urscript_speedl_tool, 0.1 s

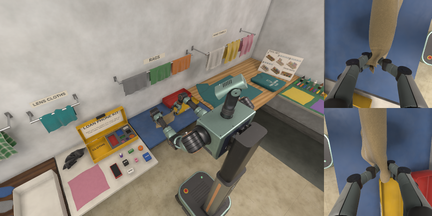R 84 1190 1184, -34 94 4, -56 -24 79, 3, tips 0 -3 145, 12 12 150, -12 23 145. L -79 1191 1058, 5 94 35, 65 24 -72, 5, tips 0 6 144, 12 -10 150, -12 -23 144. Base. Camera 2072, -2 69 73, 100 3 0

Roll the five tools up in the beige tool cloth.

speedl(in_tool([0.000, 0.000, 0.000, 0.00, 0.00, 0.00]), a=5) # right
rq_move(255) # right
set_thumb([0.000, 0.000, 0.000]) # right
set_index([0.000, 0.000, 0.000]) # right
set_middle([0.000, 0.000, 0.000]) # right
speedl(in_tool([0.000, 0.000, 0.000, 0.00, 0.00, 0.00]), a=5) # left
rq_move(255) # left
set_thumb([0.000, 0.000, 0.000]) # left
set_index([0.000, 0.000, 0.000]) # left
set_middle([0.000, 0.000, 0.000]) # left
set_base([0.006, -0.021, 0.00])
